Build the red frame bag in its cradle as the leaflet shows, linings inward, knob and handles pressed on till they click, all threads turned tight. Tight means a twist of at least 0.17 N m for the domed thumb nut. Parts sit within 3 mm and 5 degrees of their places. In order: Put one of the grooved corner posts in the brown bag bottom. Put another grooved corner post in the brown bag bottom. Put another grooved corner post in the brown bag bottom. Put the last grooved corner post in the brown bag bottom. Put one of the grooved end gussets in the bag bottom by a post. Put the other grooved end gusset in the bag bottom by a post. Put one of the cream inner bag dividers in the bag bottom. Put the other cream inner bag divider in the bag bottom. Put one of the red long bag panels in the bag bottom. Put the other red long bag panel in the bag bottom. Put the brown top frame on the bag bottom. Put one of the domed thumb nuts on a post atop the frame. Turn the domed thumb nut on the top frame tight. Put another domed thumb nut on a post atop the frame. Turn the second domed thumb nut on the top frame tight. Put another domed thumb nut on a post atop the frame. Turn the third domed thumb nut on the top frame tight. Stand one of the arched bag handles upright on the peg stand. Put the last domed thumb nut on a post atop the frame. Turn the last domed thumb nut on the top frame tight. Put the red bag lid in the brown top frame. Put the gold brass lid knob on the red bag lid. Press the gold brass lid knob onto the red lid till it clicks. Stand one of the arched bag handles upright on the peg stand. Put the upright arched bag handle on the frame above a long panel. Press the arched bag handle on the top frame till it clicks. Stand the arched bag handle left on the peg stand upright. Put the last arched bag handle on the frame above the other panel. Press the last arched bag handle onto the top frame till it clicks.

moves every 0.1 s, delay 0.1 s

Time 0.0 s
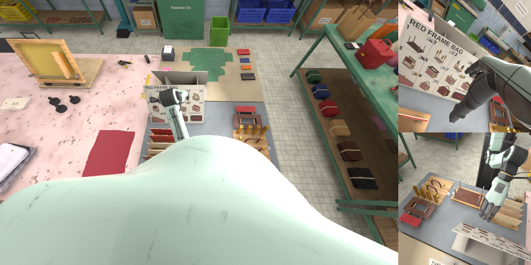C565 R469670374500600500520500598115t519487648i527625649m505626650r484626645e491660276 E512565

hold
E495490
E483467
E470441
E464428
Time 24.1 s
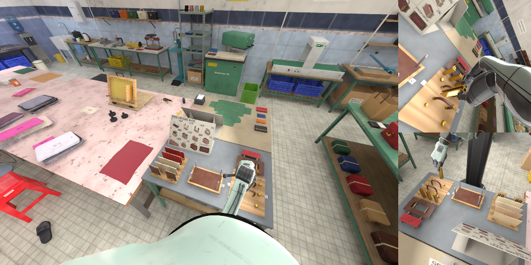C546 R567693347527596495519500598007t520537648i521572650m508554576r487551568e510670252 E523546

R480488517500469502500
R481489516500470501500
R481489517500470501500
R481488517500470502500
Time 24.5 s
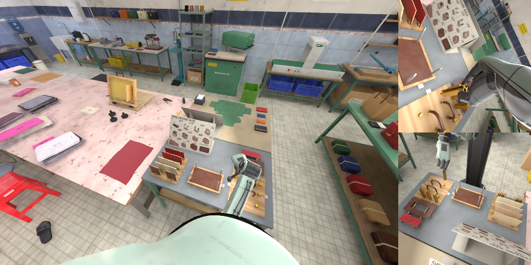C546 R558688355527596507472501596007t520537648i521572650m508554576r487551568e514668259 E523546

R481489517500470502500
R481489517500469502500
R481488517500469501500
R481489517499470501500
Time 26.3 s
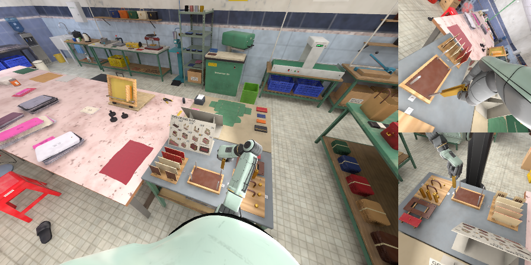C546 R540689371509597524406500535006t520538648i521573651m508554576r487551568e525660280 E523546

R499499497500500502500
R499499497500500502500t502514496i503484495
R500500497501500502500
R500504498
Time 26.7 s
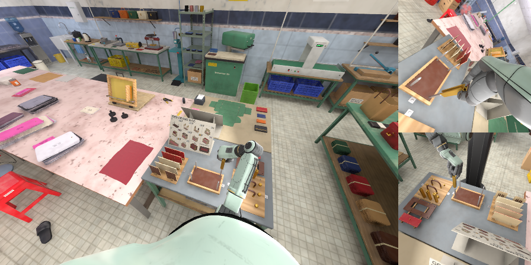C546 R540689370507597525406497535006t520538648i522573651m508554576r487551568e525661279 E523546

R500508499
R500510500
R500511500
R500511500
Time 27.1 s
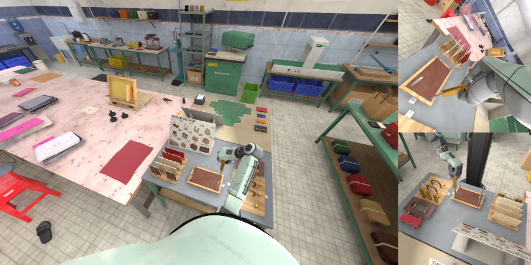C546 R540694369506597525406497535006t520538649i522573651m508554576r487551568e525661278 E523546

R500511500
R499510500
R499509499
R500505499
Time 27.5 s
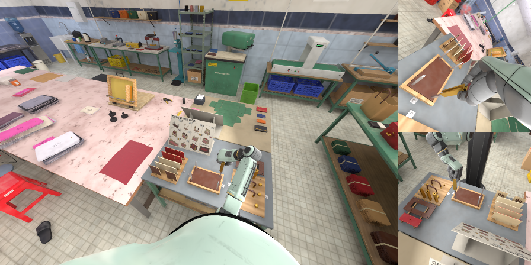C546 R540698369506597525406497535006t521538649i522573651m508554576r487551568e524662277 E523546

hold
R500500500
hold
R500502500
R500509500
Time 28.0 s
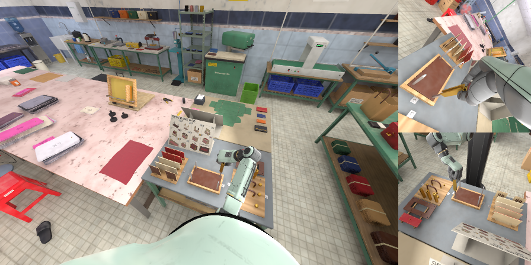C546 R540699369506597525406497535006t521538649i522573651m508554576r487551568e524662277 E523546

R500518500
R500525500
R500529500
R500530499
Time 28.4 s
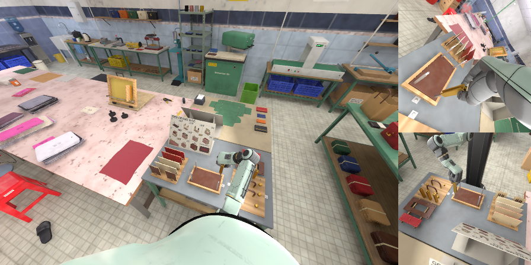C546 R540708370506597525406497535006t521538648i522573651m508554576r487551568e523663276 E523546

R500529499
R500522499
R500515499
R500511499
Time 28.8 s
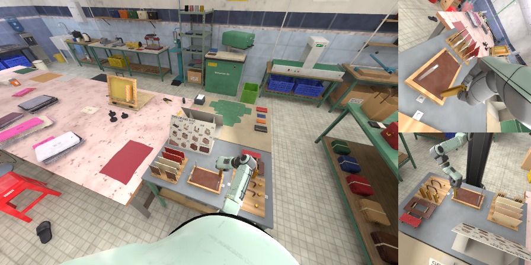C546 R540719369506597525406497535006t520538648i522573651m508554576r487551568e523663275 E523546

R500508499
hold
R500501499
hold
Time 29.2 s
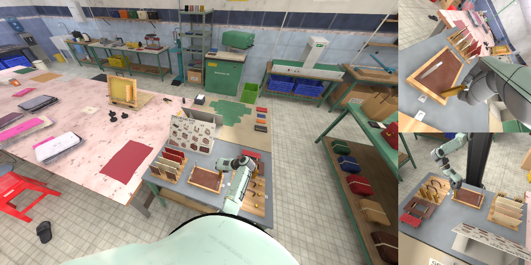C546 R540722369506597525406497535006t520538648i522573651m508554576r487551568e523663275 E523546

hold
Rt501510497i501488496
R500501500t500504499i500496499
R501500500t500499500i500501500
R501499500
R500499500t501499500
R500499500i500500499
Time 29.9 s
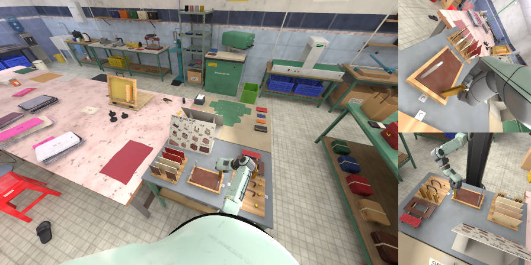C546 R540722369506597525406497535009t520537649i521575651m508554576r487551568e523663275 E523546

Rt500497500i500502500
Rt500493500i499508499m500499503r500499503
R500499500t500494500m500499505r500498507
Rt500497500i499504499m500500507r500497508
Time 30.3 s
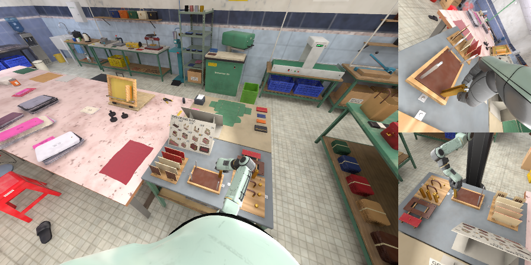C546 R540722369506597525406497535015t520532649i521580650m508553577r487551569e523663275 E523546

R500498500m500500507r500498508
R500490500t499497500i499502500m499500507r500499505
R500482500t500497500m499500506r500500503
R503476500m500499504r500500502
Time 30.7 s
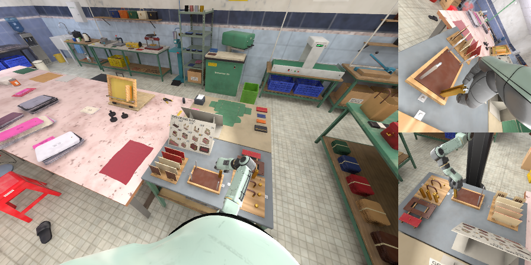C546 R540719369506596526406497535019t520529649i520583650m508553586r487548578e523663275 E523546

R509475501t500499500m500500503
R526482504499500500500
R543492507499499499500
R553501508
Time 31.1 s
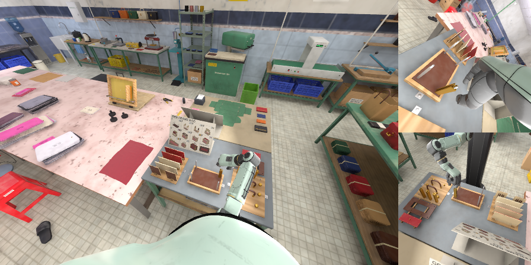C546 R548710371507597525406498535022t520528649i520585650m508552589r487548580e530659280 E523546

R554506507499500499500
R547507506
R537506505500500498500
R525505503
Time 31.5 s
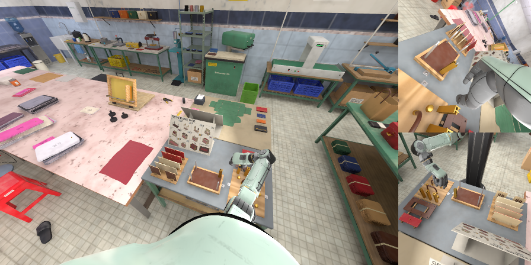C546 R569712373507597524406498534022t520528649i520585650m508552589r487548580e542650288 E523546

R515503502
R507501501
hold
hold
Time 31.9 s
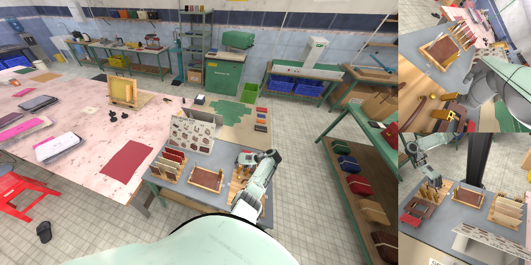C546 R576713374508597524406499534022t520528649i520585650m508552589r487548580e545648290 E523546

hold
R500500500 B503500500
B511500500
B518500500
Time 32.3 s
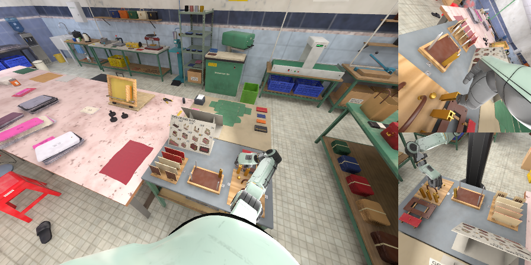C546 R576713374509597525406500534022t520528649i520585650m508552589r487548580e546648291 E523546

B517500501
hold
hold
hold
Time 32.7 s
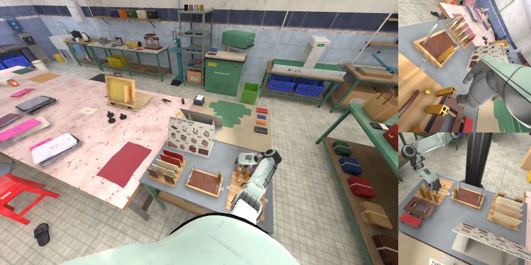C546 R575714373508597524406500534022t520528649i520585650m508552589r487548580e544648287 E523546

hold
hold
hold
hold
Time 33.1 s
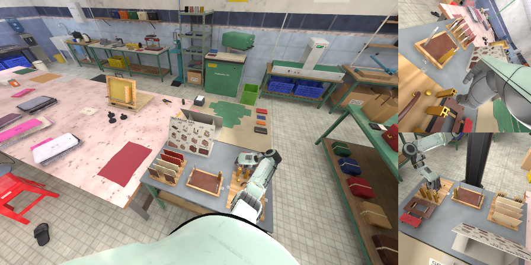C546 R576713374509597525406500534022t520528649i520585650m508552589r487548580e545648290 E523546

hold
hold
hold
R501508501
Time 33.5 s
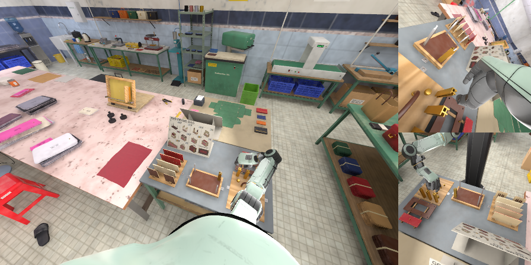C546 R576713374509597525406500534022t520528649i520585650m508552589r487548580e545648290 E523546

R501516501
R500515500
R500510499
R500505499
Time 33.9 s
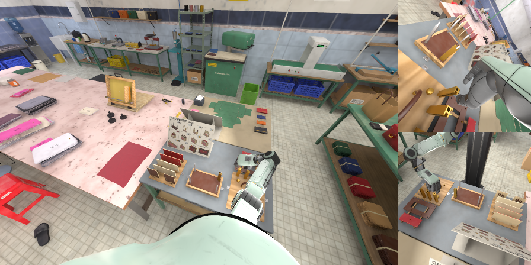C546 R576719374508597524406500534022t520528649i520585650m508552589r487548580e546647290 E523546

hold
hold
hold
hold
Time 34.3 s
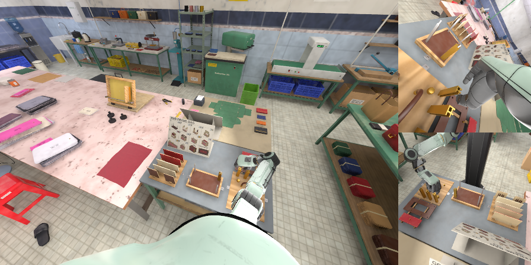C546 R576720374509597525406500534022t520528649i520585650m508552589r487548580e546647291 E523546

hold
hold
R500508500t500503500i500497500
R500517499500500499500t500505500i501495500
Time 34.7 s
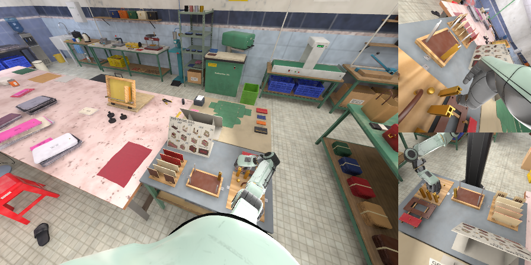C546 R576720374509597525406500534022t520528649i520585650m508552589r487548580e546647291 E523546

R500517499
R500513500t500504500i501495500
R500507500500501500500t500504500i500496500
Ri500496500
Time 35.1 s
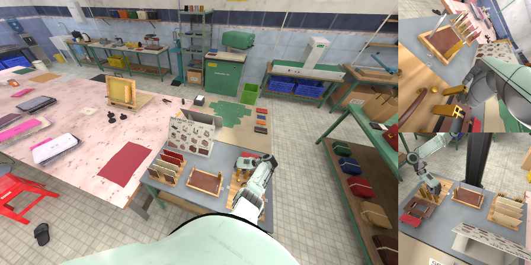C546 R576727374509597524406500534014t520533649i521579650m508552589r487548580e547646292 E523546

Rt500504500i500495500
Rt499504500i500495500
Ri500495500
Rt500501499i500498499
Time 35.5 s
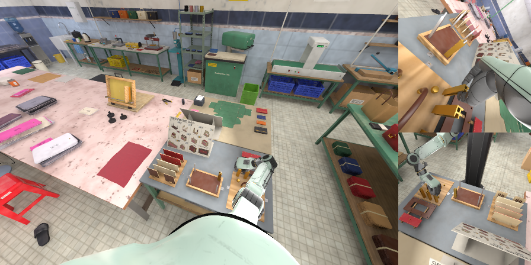C546 R576727374509597524406500535008t519537649i521575650m508552589r487548580e547646292 E523546

R500498500t501507498i501492498m500500498r500500498
R500492500t502513496i502487496m500500496r500500496
R500484500t502515496i503486496
R498478500t501516496i502486496m500500496r500500496
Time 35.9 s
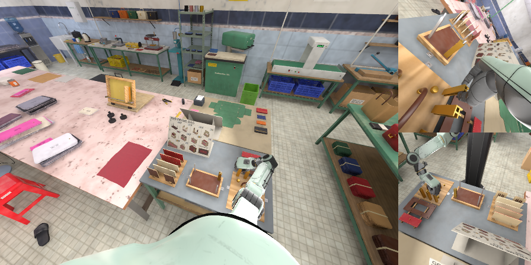C546 R576725374509597524406500535007t520537648i521573650m508553587r487548577e546647291 E523546

R496475500500501500500t501515496i502486495m500500496r500500497
R488476501500506500500m500500496r500500497
R480478502499511500500t502514496m500500496r500501497
R475479502499513500500
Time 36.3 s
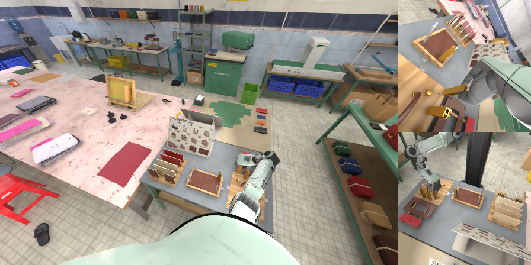C546 R572714374511597524409501541006t519538648i521573650m508553582r487548573e539653286 E523546

R470480502500515500500m500500496r500501497
R466483502501517501500
R463484503501519501500m500500497r500501497
R459483503500521500500m500501497
